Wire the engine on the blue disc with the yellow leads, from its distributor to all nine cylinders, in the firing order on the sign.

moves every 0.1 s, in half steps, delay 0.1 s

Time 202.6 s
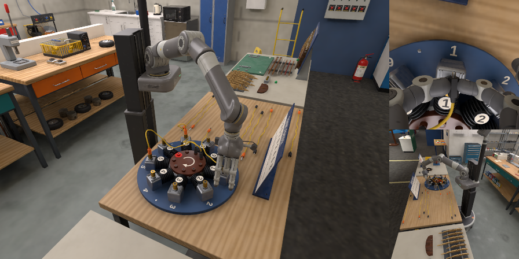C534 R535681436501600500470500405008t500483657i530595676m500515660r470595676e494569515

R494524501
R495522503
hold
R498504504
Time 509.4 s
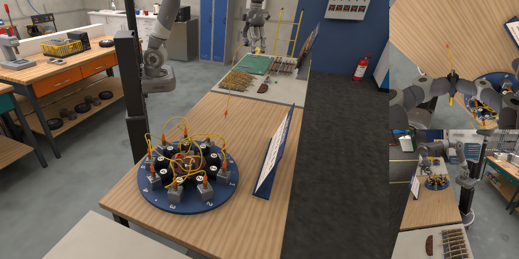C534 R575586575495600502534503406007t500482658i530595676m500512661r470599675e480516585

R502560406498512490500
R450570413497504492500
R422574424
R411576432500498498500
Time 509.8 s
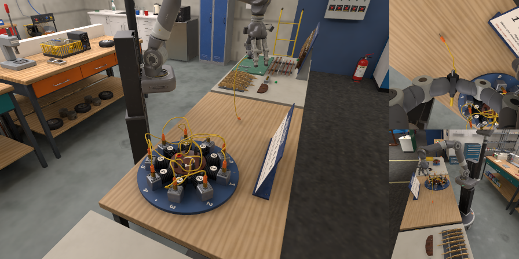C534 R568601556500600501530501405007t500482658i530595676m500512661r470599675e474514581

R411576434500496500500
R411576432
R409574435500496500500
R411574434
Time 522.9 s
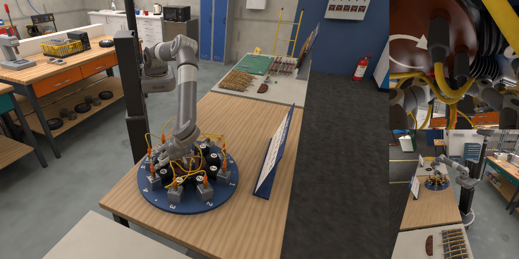C534 R473685460474584547410497457008t500483657i530594676m500514660r470596675e486574510

R502502498500500500500
R500500498502500500500
R500504500
hold
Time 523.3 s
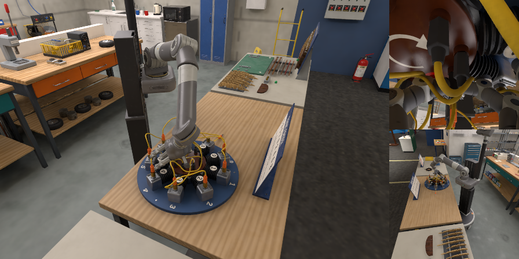C534 R473684460474584548410497457008t500483657i530594676m500514660r470595676e486573510

hold
hold
R500500500500500500500
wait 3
Rm500461469
Rt500518492i500506497m500469481r500505498
Rt500497507i500519490m500495503r500515492
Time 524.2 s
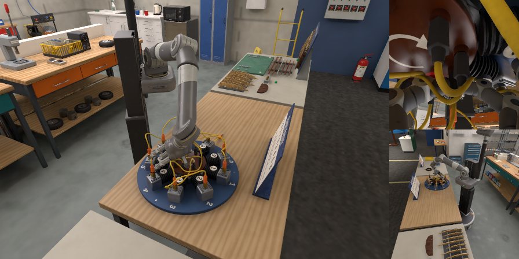C534 R473684460474584547410497457007t500483658i530595676m500514660r470596675e486573510

Rt500478514i500522487m500523513r500525485
Rt500471513i500520487m500531513r500521486
Rt500470509i500514489m500537511r500516488
Rt500477503i500509492m500529505r500506494
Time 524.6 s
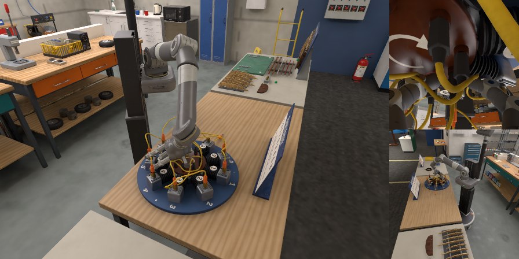C534 R473684459474584548410497457055t500459671i530620661m500537674r470619662e486573510

Rt500487499m500523502r500505495
Rt500497496m500518501r500504496
Rt500502495r500504496
Rt500504496
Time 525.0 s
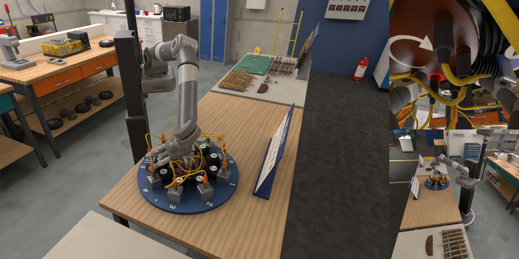C534 R474684459474584547410497457078t500448670i530624657m500550676r470625657e486573510

R494494501t500504498m500509500
R496484501502502498500t500504500m500507500
R500458498500502488500t500503502m500505500r500501500
R505430495498502478500t500502504m500503500
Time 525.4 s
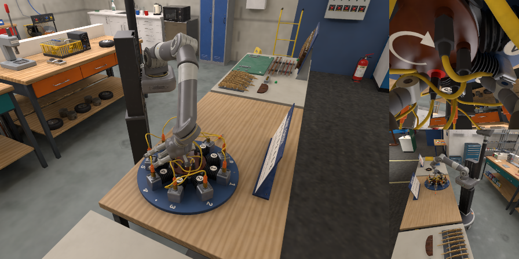C534 R474680459477585548410500457079t500453669i530624657m500555676r470626655e485569511

R522414498496502468500m500494500r500499502
R540412507497504462500m500490499
R560418516497504462500t500500501r500498502
R571428522496504466500m500494499
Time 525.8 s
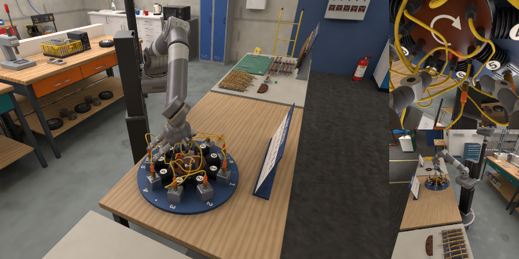C534 R482661460502589545412523458071t500453672i530624656m500547675r470625657e476552516

R577434525497506470500
R577434525497506470500
R573432524497506470500
R571428522499506472500
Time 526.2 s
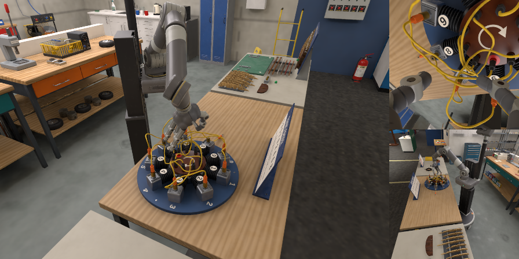C534 R500646466524588541418541461068t500453673i530624656m500545675r470625657e473540524

R564420519501506480500
R557416514500506486500t500503496m500497496
R550408509500504490500t500508491m500489485
R541404505501500496500t500512486m500488486
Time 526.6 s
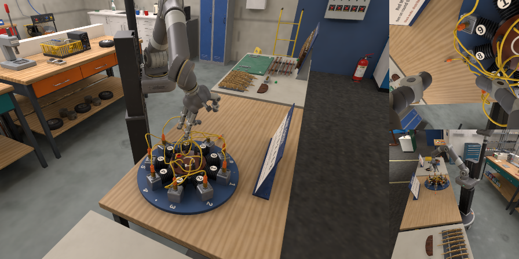C534 R513627469536585540422550464060t500456669i530624656m500540670r470625657e471533532

R535406504500496500500t500511489m500489491
R532414509498488502500t500507493m500490497
R541460523495470505500m500494499
R553516537489450508500t500502499m500494499
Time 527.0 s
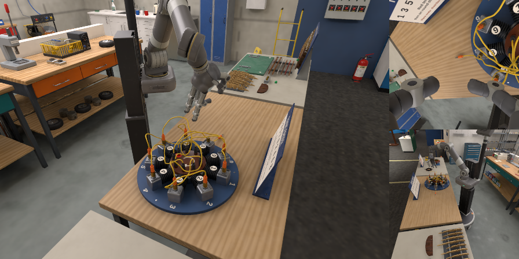C534 R521611472530586541425548453035t500468657i530625656m500527660r470625657e473530536

R562552544487438508500t500503501m500496500
R563562548485434507500t500505502
R557562549483436505500t500504500i500500501m500498499
R551562550482438503500t500510497i500498502m500487494r500497502
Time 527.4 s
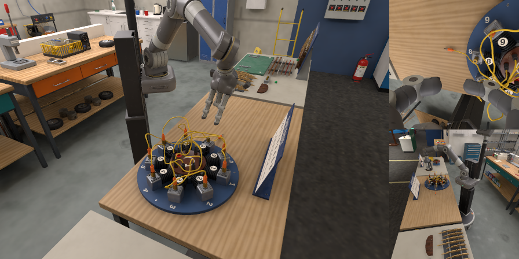C534 R534624482505592539455537419028t500472658i530625656m500523660r470625657e483534538

R543562551482438499500t500503500i500500501m500499500r500499500e527500526
R533564551481438497500t500506498i500496503m500490496r500499501e518490531
R522562555483438495500t500499501i500501499m500506503r500503498
R515560560483438493500t500499501
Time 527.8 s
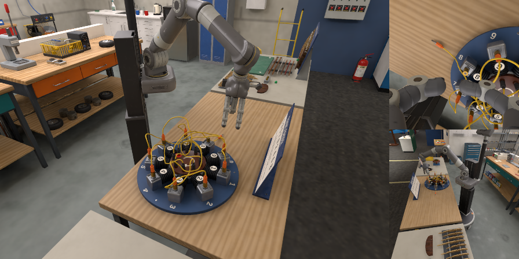C534 R541638493491596525500525403015t500477657i530622659m500515657r470624657e488533545

R504560560482438491500
R495560562484438491500
R483562564486438488500
R477562567487438486500
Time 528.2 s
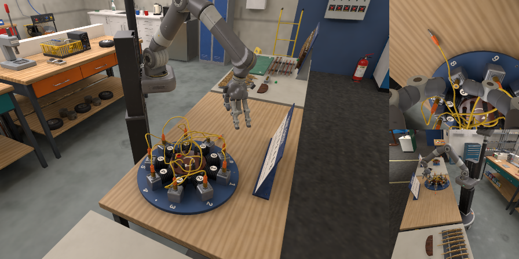C534 R540652507490599508547512413023t500476658i530624657m500522660r470624658e486527554

R474566563491440485500
R474574561493444485500
R478580550494452487500
R483584542496462489500
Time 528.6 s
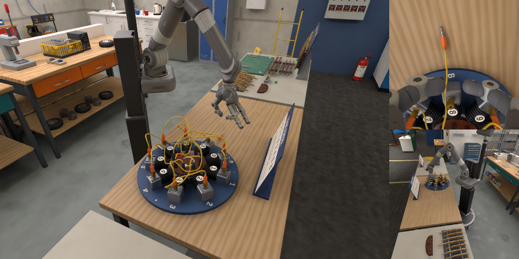C534 R535668520499600500580501440023t500476658i530624657m500522660r470624658e483524556

R487588531499472492500
R491588520499480494500
R496574513499488496500
R499558506
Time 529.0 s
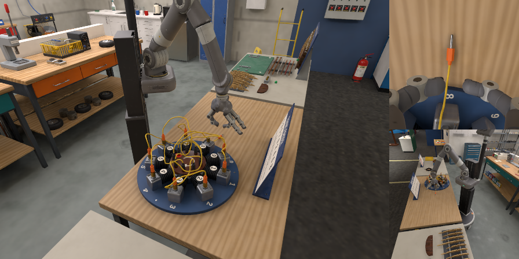C534 R533687525503600499589497455023t500476658i530624657m500522660r470624658e490531550

R500534502
R500512500
hold
hold
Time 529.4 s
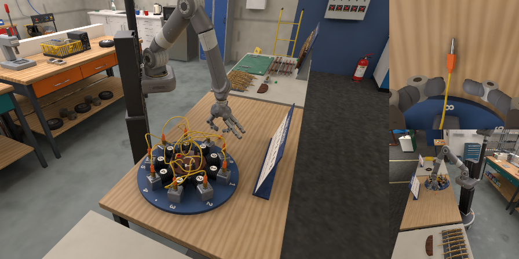C534 R533692525503600499589496455023t500476658i530624657m500522660r470624658e493534548

R501514504
R504530510500504500500
R507544515500508500500
R507550515500508500500
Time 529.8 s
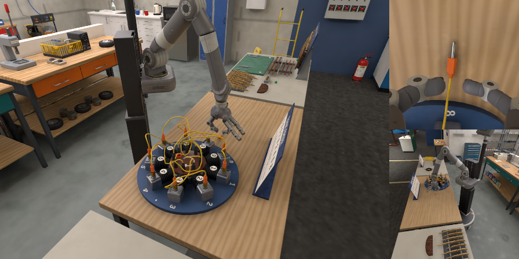C534 R534697527503600499588496452023t500476658i530624657m500522660r470624658e497538548

R504544511498506500500
R501536508
R501524504
R500514500
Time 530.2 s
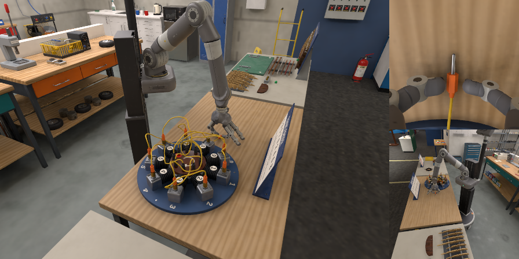C534 R535706529503600498586496450023t500476658i530624657m500522660r470624658e503544547

R500506500
hold
hold
Rt500505500m500496500r500501499
Rt500506500m500495500
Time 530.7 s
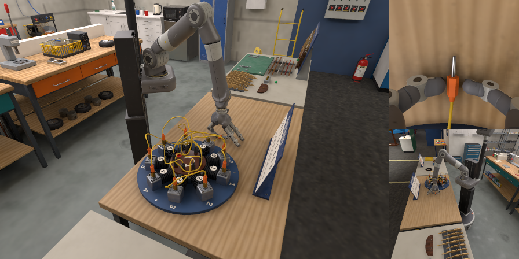C534 R535707529503600498586496450023t500476658i530624657m500522660r470624658e503544547

hold
Rt500504500m500495500
Rt500499500m500495500
Rt500499499i500499501m500497498r500501499
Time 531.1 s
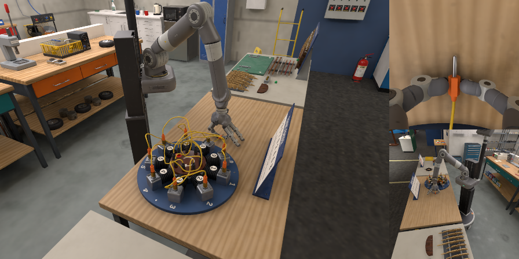C534 R535707529503600498586496450013t500481658i530624657m500517660r470623658e503544547

Rt500502498i500494505m500495497r500498502
Rt500505497i500493506m500493495r500493506
Ri500492506r500491507
Rt500506497i500492506m500492497r500490507
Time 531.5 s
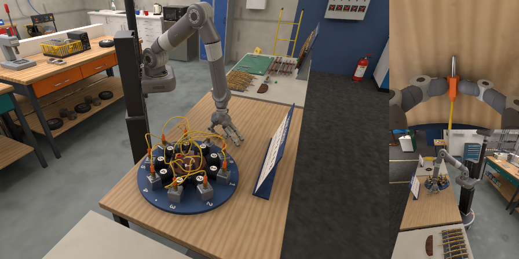C534 R535707529503600498586496450011t500480657i530619662m500515659r470619662e503544547

Ri500492506r500492506
Ri500492505r500492505
Rt500506498i500492505r500492505
Ri500492505r500495503
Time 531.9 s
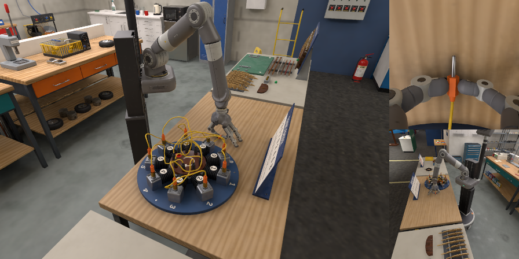C534 R535706529504600498586496450010t500481657i530610668m500515659r470610668e503544547

R498498500i500492505m500492497r500493504
R495488497t500506497i500492505r500493504
R487462482502500502500i500492505m500491496r500493504
R478434465t500506497i500492504r500494503
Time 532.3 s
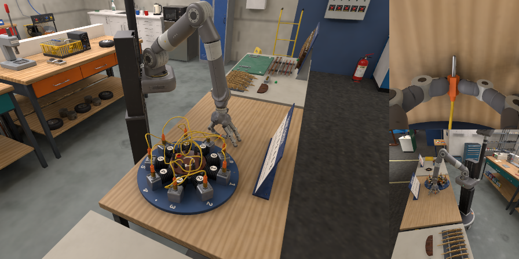C534 R534704528504600498587496450010t500482657i530602673m500515660r470604672e500541547

R471420450502498502500
R472420442503496504500r500496502e427454486
R473424436i500497501r500496502e431462488
R470428434501496504500
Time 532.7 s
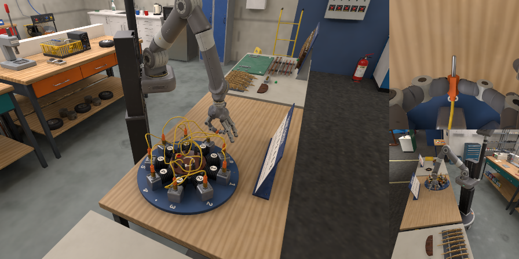C534 R528687517503600499587497452010t500482657i530596676m500515660r470598675e484531545

R466438431503496504500
R467456429502496502500
R471490440500498502500
R479516461
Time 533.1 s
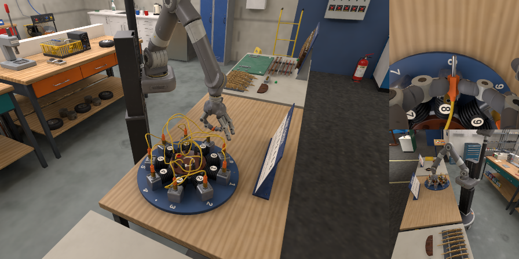C534 R521675502501600500589499454010t500482657i530594676m500515660r470596676e476528542

R489518482500500502500
hold
hold
hold
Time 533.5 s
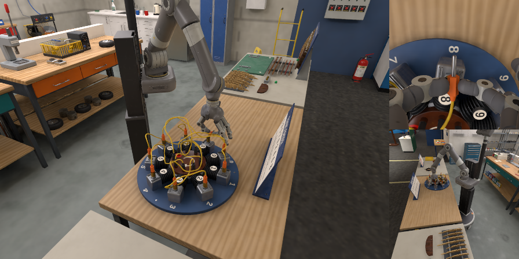C534 R519678498500600500589500454010t500482657i530594676m500515660r470596676e476530539

hold
hold
hold
R500504502
R501510504
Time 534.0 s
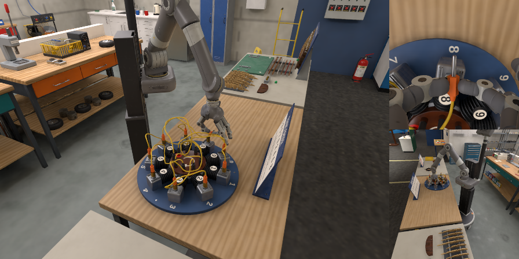C534 R519678498500600500589500454010t500482657i530594676m500515660r470596676e476530539

R501514504
R500514502498500500500
R498514500
R498516500
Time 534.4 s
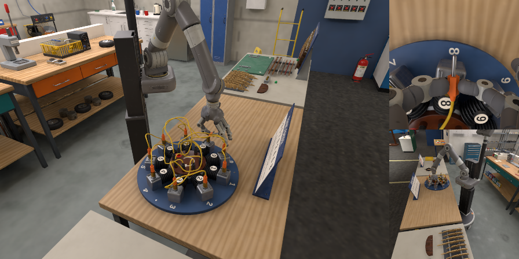C534 R519681499500600499589500454010t500482657i530594676m500515660r470596676e478531539

R498518498
R497518496
R498516498
R498510498
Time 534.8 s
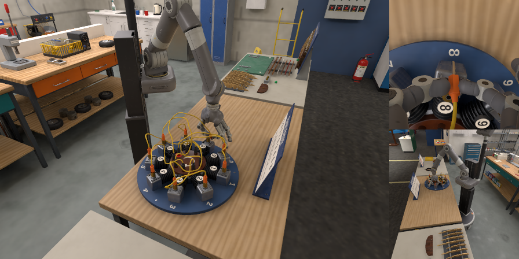C534 R519684499500600499589500454010t500483657i530594676m500515660r470596676e480533537

R497506496
hold
hold
Rt500505499m500489495r500499500
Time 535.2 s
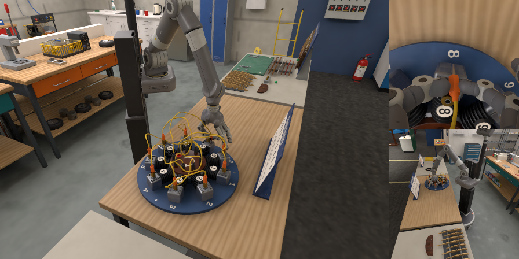C534 R519685499500600499589500454009t500483657i530594676m500516660r470596676e480534537

Rt500506498i500502499m500487493
R495500497t500513494i500506497m500477486r500505497
Rt500520487m500466474
Rt500522485i500502499m500463470r500502499
Rt500523485i500498501m500462469r500498501
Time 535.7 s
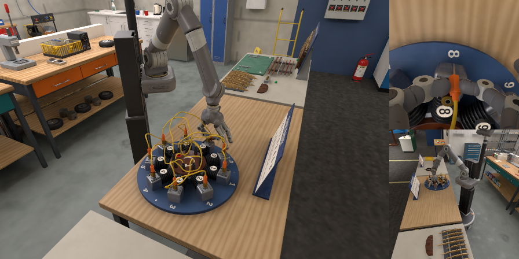C534 R519685499500600499589500454009t500484657i530599674m500516660r470599674e480534537

R498496500i500497502r500496502
R501490504i500497502
R499476506494500501500t500522485
R497460507487500504500
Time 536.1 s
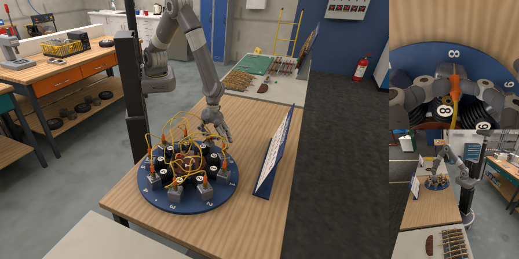C534 R519684499500600499589500454008t500484657i530596676m500516660r470596676e480532539

R496450503481500507500
R494450501479500510500
R491456493474502513500e516474568
R488462488464502516500e524484567
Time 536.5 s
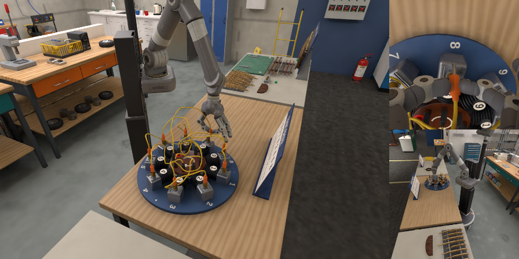C534 R517674499494599484589498454008t500484657i530595676m500516660r470596676e482525554

R490478488462500517500e540496564
R494492487468500514500e553510558
R496500489479500510500e541512539
hold
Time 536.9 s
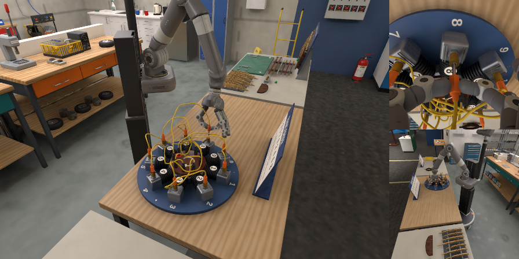C534 R515669496485591462589496454008t500484657i530595676m500516660r470596676e490525565

hold
hold
hold
hold
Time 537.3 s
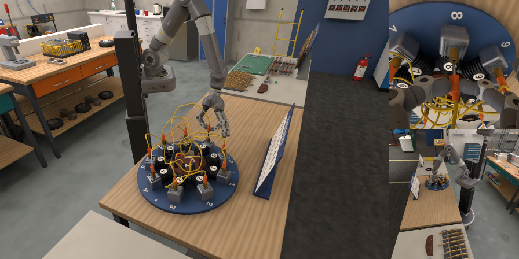C534 R515669496484590460589496454008t500484657i530595676m500516660r470596676e491525566

hold
hold
Rt500522486i500499500m500461468r500499501
R500502500
R500506500
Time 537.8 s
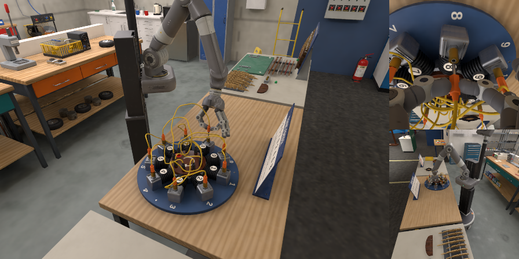C534 R515670496483590460589496454008t500484657i530594676m500516661r470595676e491525566

R500510500500500498500
R500510500
R500510500
R498512500
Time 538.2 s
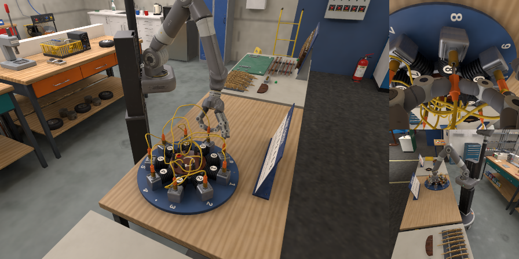C534 R515672496484590460589495454008t500484657i530594676m500515661r470595677e492527565

R500512500t500524484m500461469
R500510500
R500510500
R500512500
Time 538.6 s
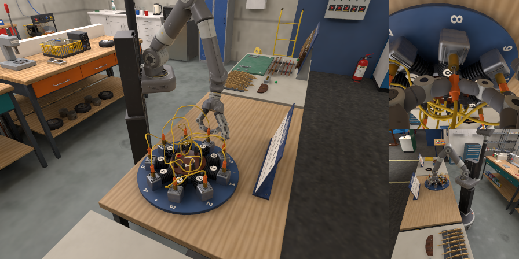C534 R515674496484590459589495454008t500484657i530594676m500515661r470595677e494528565

R500514500
R500514500
R500512500
R500514500
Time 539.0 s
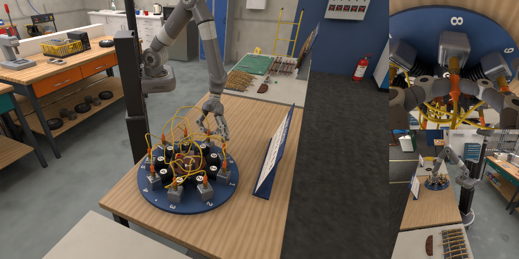C534 R515676496484590459589495454008t500484657i530594676m500516661r470595677e496529565

R500518500
R500522500
R500522500
R500520500
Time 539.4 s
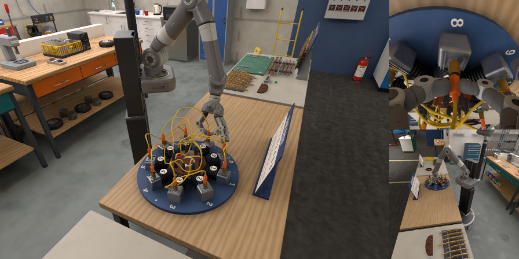C534 R515678496484590459589495454008t500484657i530594676m500515661r470595676e498531564

R500518500500500500500
R500520500
R500524500
R502502498500500500500
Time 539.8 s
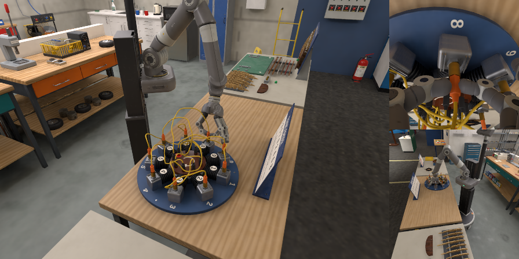C534 R515679496485590459589494454008t500484656i530594676m500516660r470595676e499531565

R502500500
hold
hold
hold
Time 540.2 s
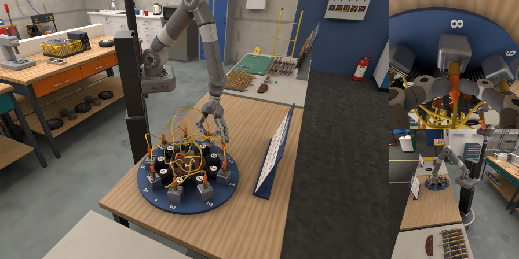C534 R515679496485590459589494454008t500484657i530594676m500515661r470595676e498531565

hold
R500500500
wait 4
Rt500521486i500503499m500464472r500502498
Rt500510493i500514493m500479486r500514492
Rt500496499i500521487m500499496r500517490
Rt500491501i500524484m500507499r500522486
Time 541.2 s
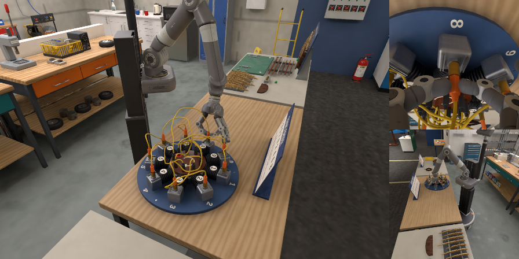C534 R515679495485590459589494454009t500483657i530606671m500515660r470606670e498531565

Rt500491501i500518487m500509499r500518487
Rt500491501m500508500
Rt500497501i500505496m500503501r500506495
hold
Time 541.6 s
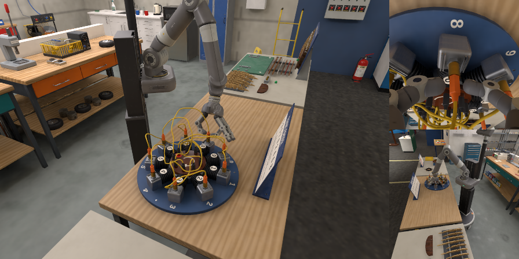C534 R515679496485590459589494454026t500474657i530624658m500524660r470624658e498531565

R503496504
R506488509t500501500m500499500
R509470517505500507500
R515446526513500516500
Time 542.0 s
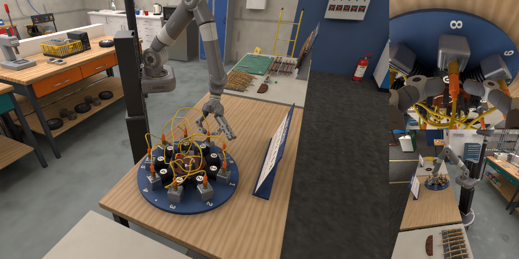C534 R516676498483590460589497454025t500475658i530625657m500523660r470624657e496529565

R500428524520502521500t500492500m500508500
R473422517525502526500t500486504m500516507
R444428504526502524500t500482513m500519516
R421440489523502518500t500478517m500516514
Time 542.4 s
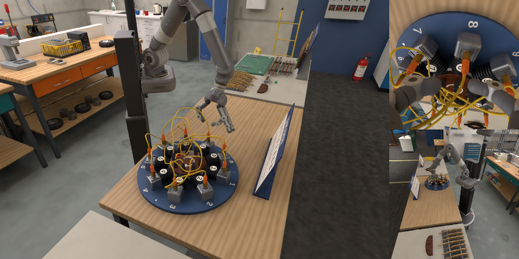C534 R510660502467591475587519455050t500464662i530625657m500537668r470624657e485523563

R407450480521504515500m500513510
R403452478519504515500m500508504
R407452480519504515500
R407452480517504515500
